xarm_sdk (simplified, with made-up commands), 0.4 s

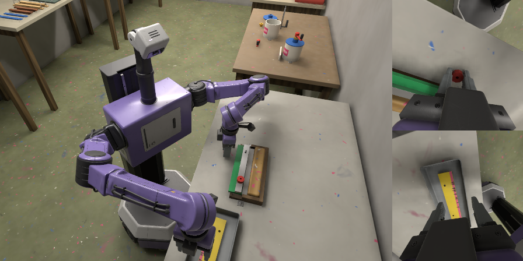R 610 -240 135, 0 0 -100, -87 -50 0, 64. L 357 162 18, 0 0 -100, -72 69 0, 27. Base. Camera 822 -431 871, -53 48 -70, 66 75 1
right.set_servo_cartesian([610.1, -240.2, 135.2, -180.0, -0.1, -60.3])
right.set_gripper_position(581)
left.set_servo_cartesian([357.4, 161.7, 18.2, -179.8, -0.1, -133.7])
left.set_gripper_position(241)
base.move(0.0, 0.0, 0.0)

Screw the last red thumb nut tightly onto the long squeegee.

right.set_servo_cartesian([610.0, -240.1, 135.4, -180.0, -0.1, -60.3])
left.set_servo_cartesian([364.3, 166.6, 68.3, -179.7, -0.1, -97.7])
left.set_gripper_position(0)
